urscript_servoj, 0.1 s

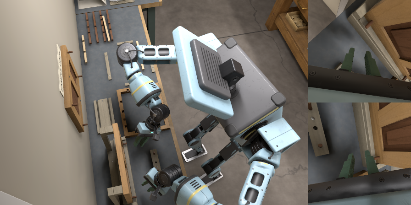R joints 122 32 -109 130 42 -75 27, 474 -77 90, 62 14 -78, 79 -17 59, 27. L joints 126 39 -111 115 -115 57 -73, 531 121 82, 42 -20 -88, 29 -89 35, 27. Torso joints 409. Base. Camera 636 384 1374, -23 -43 -87, -88 47 0
servoj([2.1206, 0.5507, -1.9106, 2.2663, 0.7309, -1.3135, 0.4671]) # right
rq_move(193) # right
servoj([2.1914, 0.6790, -1.9382, 2.0077, -2.0048, 0.9879, -1.2683]) # left
rq_move(193) # left
set_torso([0.409])
set_base([0.000, 0.000, 0.0000])

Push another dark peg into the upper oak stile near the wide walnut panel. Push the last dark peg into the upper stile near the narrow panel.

servoj([2.1983, 0.5473, -1.9843, 2.2775, 0.7594, -1.1916, 0.1921]) # right
servoj([2.1690, 0.6913, -1.9017, 1.9946, -1.9009, 0.9815, -1.1947]) # left
rq_move(192) # left
set_base([0.000, 0.000, 0.0001])
